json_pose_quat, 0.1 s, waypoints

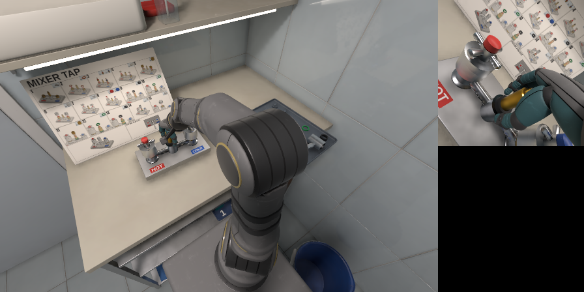R 479 -5 77, 1 1 -100, 99 16 1, 34, tips 13 16 105, 20 63 106, 6 62 105. Base. Head -34 50. Camera 3 115 592, 53 -36 -76, -56 -83 0
{"arm": {"position": [0.479, -0.005, 0.077], "rotation": [0.001, -0.647, -0.762, -0.006], "gripper": 0.034, "thumb": [0.013, 0.016, 0.105], "index": [0.020, 0.063, 0.106], "middle": [0.006, 0.062, 0.105]}, "base": [0.000, 0.000, 0.000], "head": [-0.600, 0.871]}

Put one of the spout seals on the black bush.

{"arm": {"position": [0.479, -0.006, 0.080], "gripper": 0.035, "thumb": [0.013, 0.015, 0.105], "middle": [0.006, 0.063, 0.105]}, "head": [-0.602, 0.872]}
